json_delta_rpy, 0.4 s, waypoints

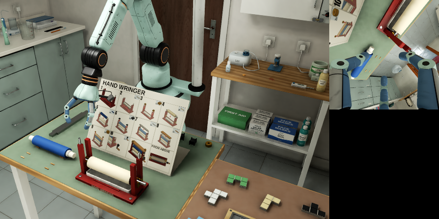R 529 -5 183, 42 -2 -91, 91 10 41, 76, tips 0 -46 147, 40 23 147, -39 23 147. Base. Camera 1256 749 816, -76 -41 -50, -48 88 1

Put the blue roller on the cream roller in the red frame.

{"arm": {"position": {"x": 18.8, "y": -140.4, "z": -75.6}, "rotation": {"roll": -0.1, "pitch": 12.7, "yaw": -5.5}, "thumb": {"thumb_x": 0.0, "thumb_y": -0.2, "thumb_z": 0.0}, "index": {"index_x": -0.1, "index_y": -0.5, "index_z": 0.1}, "middle": {"middle_x": -0.4, "middle_y": 0.1, "middle_z": 0.0}}}
